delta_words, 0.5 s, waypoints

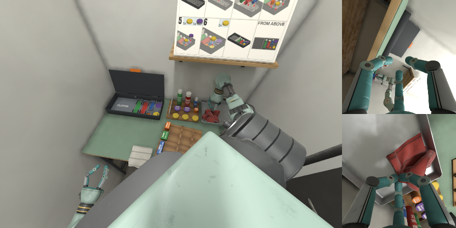R 311 674 575, -1 99 -10, -93 -5 -36, 1, tips 0 -9 144, 9 3 143, -6 2 142. L -362 676 159, 12 0 99, -87 -49 10, 33, tips 0 25 147, 21 -12 147, -22 -12 147. Base. Head -42 52. Camera 1538, 0 79 61, 100 0 0

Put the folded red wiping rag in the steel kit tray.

R right 4 down 16 away 18 tipaway 0 open 17t500520487i473486478m524489481 L right 0 tipaway 0 open 1t500500500i500500500m500500500 B500500500
